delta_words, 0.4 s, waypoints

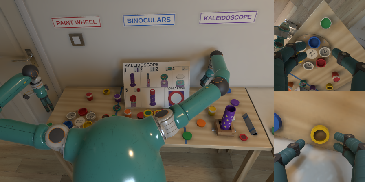R 426 919 1053, 0 100 6, -97 2 -26, 58, tips 0 -38 146, 12 37 147, -12 37 147. L -552 779 788, 0 100 -1, -60 0 80, 50, tips 0 34 145, 12 -33 146, -12 -33 147. Base. Camera 984, -5 67 75, 100 7 0

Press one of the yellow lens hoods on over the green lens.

R down 14 away 6 cw 1 open 1t500500500i500500500m500500500 L right 0 open 1t500500500i500500500m500500500 B500500500
